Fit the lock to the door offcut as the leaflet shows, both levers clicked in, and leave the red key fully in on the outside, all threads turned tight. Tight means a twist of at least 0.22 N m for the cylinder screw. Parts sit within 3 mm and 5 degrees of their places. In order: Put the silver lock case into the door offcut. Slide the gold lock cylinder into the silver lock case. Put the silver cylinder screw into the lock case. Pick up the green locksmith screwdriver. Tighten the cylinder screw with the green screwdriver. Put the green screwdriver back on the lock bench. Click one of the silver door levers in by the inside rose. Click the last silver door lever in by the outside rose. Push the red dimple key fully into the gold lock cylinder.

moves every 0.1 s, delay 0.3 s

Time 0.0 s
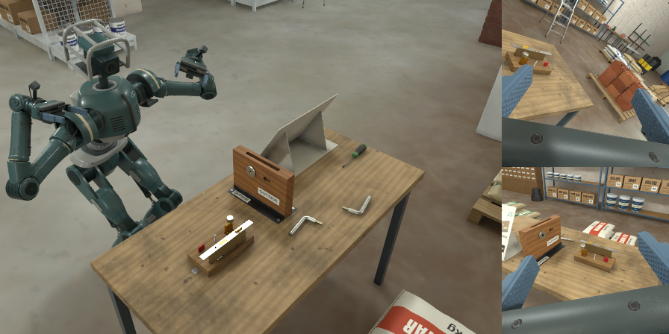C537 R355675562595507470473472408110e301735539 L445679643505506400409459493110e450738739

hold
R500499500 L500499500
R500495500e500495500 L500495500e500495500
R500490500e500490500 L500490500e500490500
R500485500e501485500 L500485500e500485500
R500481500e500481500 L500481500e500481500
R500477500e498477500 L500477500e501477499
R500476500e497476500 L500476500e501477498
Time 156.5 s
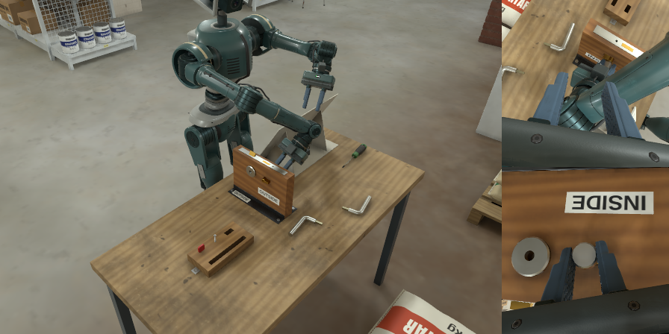C537 R530743574436562455571525434031e504669581 L559682587475582448410500544039e579667684

hold
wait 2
L507500508500496500500
R501499501 L516500518500492500500
R508492506 L525500529500488500500
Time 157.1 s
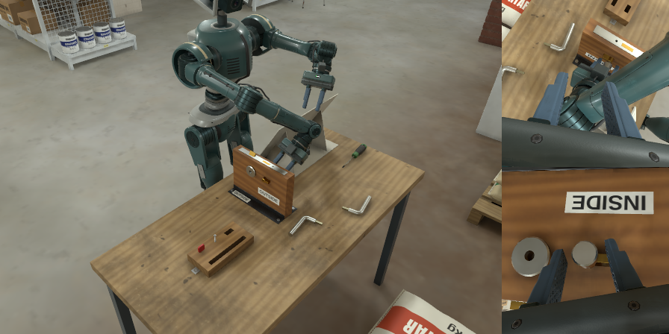C537 R530743574436562455571525434043e504669581 L559682587475582448410500544039e579667684

R517483511500500500490 L532500537500485500500
R524473511501499499500 L537500543500482500500
R525465506501500498500 L539500546500480500500
R517460491501505493500 L539500547501480500500
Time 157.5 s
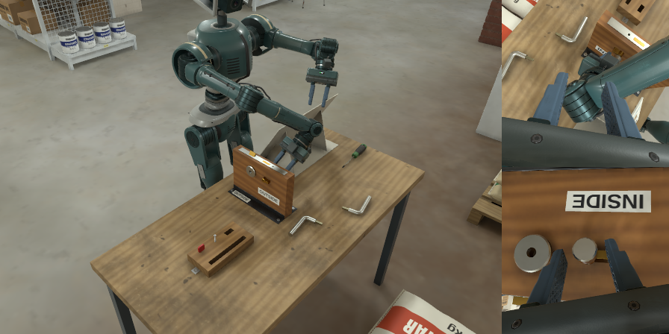C537 R533740576436563455571525434041e506668583 L569682598484582444404501528039e586669697

R506461475502512488500e485467483 L540500547501480500500
R494469465501518486500e476469476 L540500547500480500500
R485480466499522486500e471478474 L539500547500480500500
R480488468498523486500 L540501548501480500500
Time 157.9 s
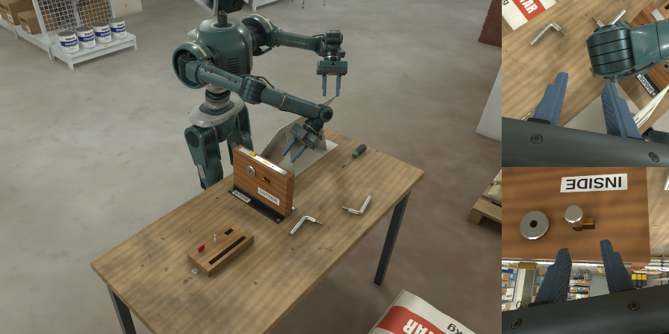C537 R541724573440570462568520429033e505658582 L587682618502582442400500498039e591671718

R478493469497524486500 L540500549501480500500
R477497471497524486500 L539500549501480500500
R476499472497524487500 L539500548500480500500
R475501472497524488500 L540500548500479500500
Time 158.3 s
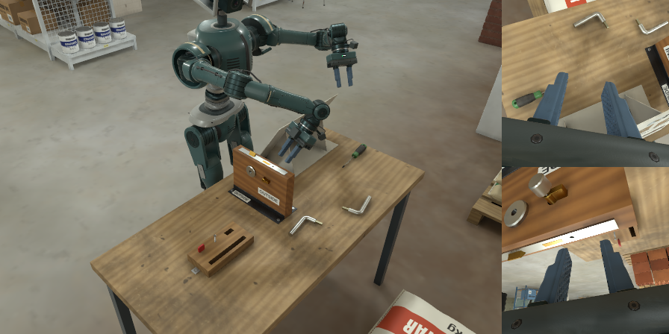C537 R533717558446581479543505410033e491650571 L604682639519582445405500468039e591671737

R474504472496524488500 L539500548501479500500
R472505472496525488500 L539500549501480500500
R471506472496525488500 L538500548500481500500
R470508473496524488500 L533500542500483500500
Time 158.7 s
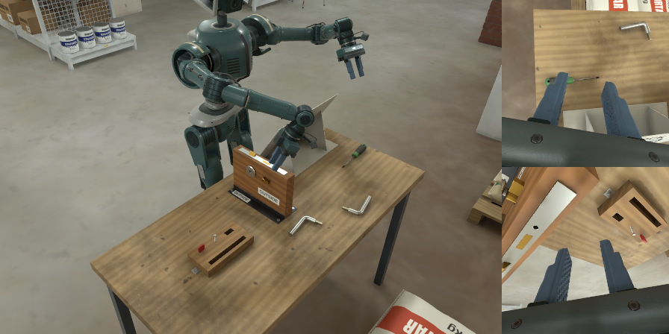C537 R522718546457590493508496400033e474650562 L622682660534582454419500441039e587669752

R469510472496524489500 L526500533500486500500
R466513470497525489500 L518500523500490500500
R464515470497525489500 L511500514500494499500
R462518470496525490500 L505500507501497499500
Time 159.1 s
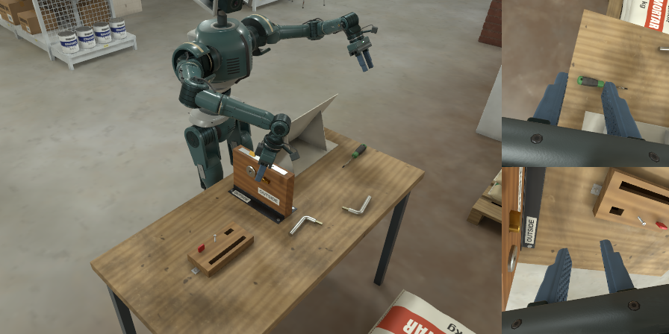C537 R509721534473596500470492405033e455651557 L636682678544582463437500423039e583668761

R459520469496525490500
R458523468496523491500
R458526469496521492500
R462529474497518494500
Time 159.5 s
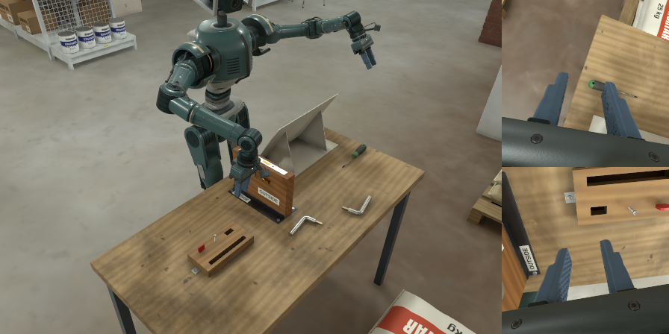C537 R493729521489599503435495424033e436656557 L639682682547582467442500419039e583668763

R469529480498514496500
R480525487499508498500
R489520493499504499500
R497511497
